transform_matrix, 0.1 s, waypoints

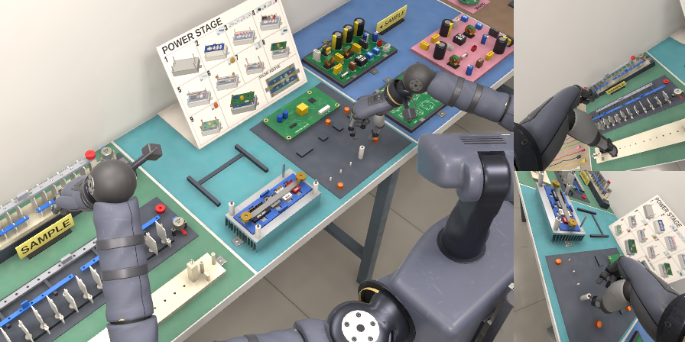R 520 -322 92, 0 1 -100, 74 67 1, 13, tips 15 27 124, 15 66 125, 6 44 74, -10 40 66, -22 39 60. L 540 420 353, 0 0 -100, -99 -17 0, 96, tips 15 12 123, 21 -106 124, 4 -106 125, -13 -107 122, -28 -104 102. Base. Camera -208 688 1333, 49 -44 -75, -65 -76 1
right matrix: -0.670 0.742 0.002 0.520 0.742 0.670 0.010 -0.322 0.006 0.008 -1.000 0.092; gripper: 0.013; thumb: 0.015 0.027 0.124; index: 0.015 0.066 0.125; middle: 0.006 0.044 0.074; ring: -0.010 0.040 0.066; little: -0.022 0.039 0.060
left matrix: 0.167 -0.986 0.000 0.540 -0.986 -0.167 0.001 0.420 -0.001 0.000 -1.000 0.353; gripper: 0.096; thumb: 0.015 0.012 0.123; index: 0.021 -0.106 0.124; middle: 0.004 -0.106 0.125; ring: -0.013 -0.107 0.122; little: -0.028 -0.104 0.102
base: 0.000 0.000 0.000

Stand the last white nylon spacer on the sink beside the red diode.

right matrix: -0.671 0.742 -0.002 0.522 0.741 0.671 0.006 -0.330 0.006 0.002 -1.000 0.060; gripper: 0.012; index: 0.015 0.067 0.125; middle: 0.006 0.044 0.075; little: -0.022 0.039 0.059
left matrix: 0.167 -0.986 0.000 0.540 -0.986 -0.167 0.001 0.420 -0.001 0.000 -1.000 0.352
